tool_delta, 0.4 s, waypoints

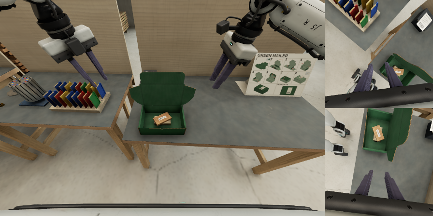R 226 274 394, -11 99 10, 0 -10 99, 40. L -256 251 372, 9 99 13, 67 -16 73, 40. Base. Head 0 48. Camera 1354, 0 75 66, 100 0 0

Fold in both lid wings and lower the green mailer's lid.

R558562567510507501500 L510583549504491448500 B500500500 E499500
